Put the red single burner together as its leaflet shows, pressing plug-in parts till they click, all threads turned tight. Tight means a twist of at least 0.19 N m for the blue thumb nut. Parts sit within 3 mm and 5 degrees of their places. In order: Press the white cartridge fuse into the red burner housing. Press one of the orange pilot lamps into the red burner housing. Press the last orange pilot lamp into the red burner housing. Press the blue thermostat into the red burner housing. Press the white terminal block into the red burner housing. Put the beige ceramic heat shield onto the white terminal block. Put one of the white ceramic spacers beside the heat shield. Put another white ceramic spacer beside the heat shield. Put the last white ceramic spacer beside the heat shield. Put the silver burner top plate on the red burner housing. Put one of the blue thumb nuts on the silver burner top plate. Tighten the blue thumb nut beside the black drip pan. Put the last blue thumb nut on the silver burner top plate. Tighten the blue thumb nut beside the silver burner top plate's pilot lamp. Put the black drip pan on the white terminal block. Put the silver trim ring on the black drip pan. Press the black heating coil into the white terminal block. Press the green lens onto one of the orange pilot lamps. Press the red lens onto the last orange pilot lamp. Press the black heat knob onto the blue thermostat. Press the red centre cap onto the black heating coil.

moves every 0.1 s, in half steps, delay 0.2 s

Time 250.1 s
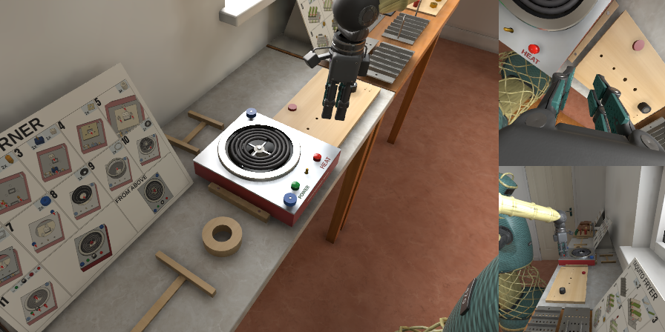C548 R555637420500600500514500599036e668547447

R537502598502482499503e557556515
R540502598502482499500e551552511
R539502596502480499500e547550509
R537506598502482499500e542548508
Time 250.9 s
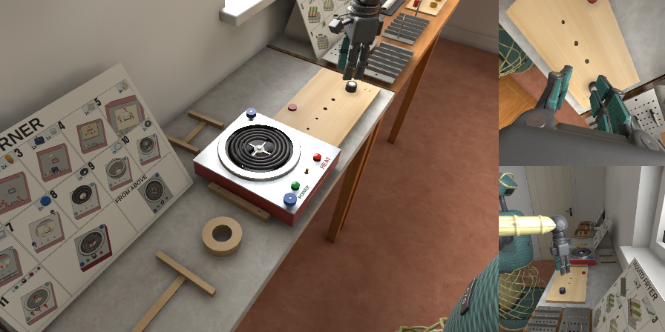C548 R572640464500600499485501599043e692573453

R508534517
R501522504502498499500
R500514500
hold
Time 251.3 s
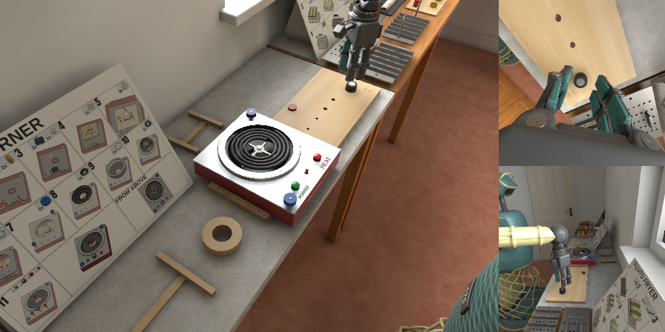C548 R575647472500600500480500598043e694576454

hold
hold
hold
hold
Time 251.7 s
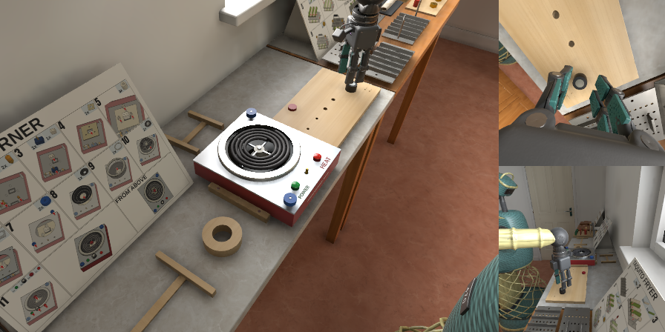C548 R575649472500600500480500598043e693577454

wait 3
R507512500
R516526501
R516534501
R507532500
